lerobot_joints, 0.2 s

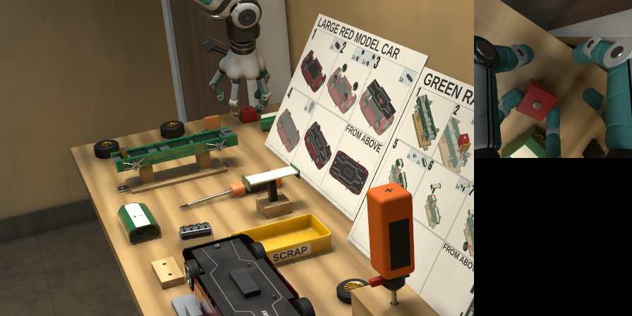R joints -9 74 53 25 52 14, 756 200 42, 1 35 -94, 94 -33 -11, 72, tips 0 -44 146, 42 -14 146, 26 36 146, -26 36 146, -42 -14 146. Torso joints 777. Base. Camera 215 -1505 628, 27 89 -38, 94 -33 -11
{"j1.pos": -9.2, "j2.pos": 73.5, "j3.pos": 52.6, "j4.pos": 25.4, "j5.pos": 52.4, "j6.pos": 14.1, "grip.pos": 46, "thumb_x.pos": 0.0, "thumb_y.pos": -44.4, "thumb_z.pos": 146.2, "index_x.pos": 42.2, "index_y.pos": -13.6, "index_z.pos": 146.1, "middle_x.pos": 25.9, "middle_y.pos": 35.8, "middle_z.pos": 146.3, "ring_x.pos": -25.7, "ring_y.pos": 35.8, "ring_z.pos": 146.2, "little_x.pos": -42.2, "little_y.pos": -13.5, "little_z.pos": 146.1, "t1.pos": 777.0, "forward.pos": 0.0, "left.pos": 0.0, "turn_left.pos": 0.0}

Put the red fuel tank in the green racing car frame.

{"j1.pos": -9.2, "j2.pos": 73.6, "j3.pos": 52.5, "j4.pos": 25.4, "j5.pos": 52.4, "j6.pos": 14.1, "grip.pos": 43, "thumb_x.pos": 0.0, "thumb_y.pos": -43.2, "thumb_z.pos": 146.2, "index_x.pos": 39.8, "index_y.pos": -12.4, "index_z.pos": 146.1, "middle_x.pos": 24.7, "middle_y.pos": 33.5, "middle_z.pos": 146.2, "ring_x.pos": -24.6, "ring_y.pos": 33.5, "ring_z.pos": 146.2, "little_x.pos": -39.9, "little_y.pos": -12.4, "little_z.pos": 146.1, "t1.pos": 777.0, "forward.pos": -0.1, "left.pos": -0.1, "turn_left.pos": 0.0}
